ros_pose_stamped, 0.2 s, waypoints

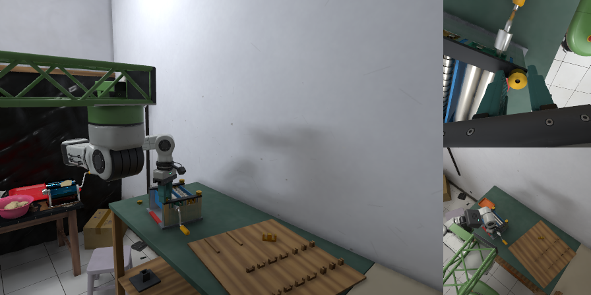R 589 152 135, 0 0 -100, -94 -35 1, 31. Base. Camera -2 -701 569, 72 67 -21, 69 -73 4
pose: {position: {x: 0.5892, y: 0.1520, z: 0.1351}, orientation: {x: 0.821, y: -0.570, z: -0.001, w: 0.003}}
gripper: {position: 0.0308}
base: {forward: 0.0000, left: 0.0000, turn_left: 0.000}

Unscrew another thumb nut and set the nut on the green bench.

pose: {position: {x: 0.5893, y: 0.1520, z: 0.1348}, orientation: {x: 0.669, y: -0.743, z: -0.001, w: 0.003}}
